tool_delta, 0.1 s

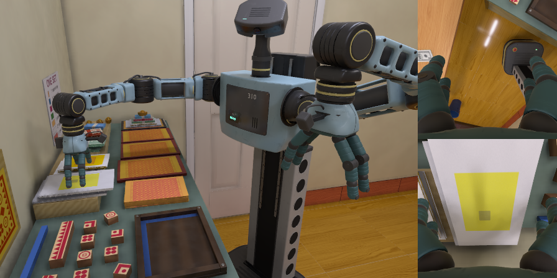R -397 422 831, 0 100 0, 25 0 -97, 112, tips 19 -83 121, 19 82 121, -19 81 121, -19 -83 121. L 206 237 478, 0 100 0, -63 0 78, 112, tips 19 66 131, 19 -66 131, -19 -66 131, -19 66 131. Base. Camera 472, 0 34 94, 100 -1 0

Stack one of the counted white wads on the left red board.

R500500500500500499500t500500500i500500500m500501499r500500499 L500500500 B500500500
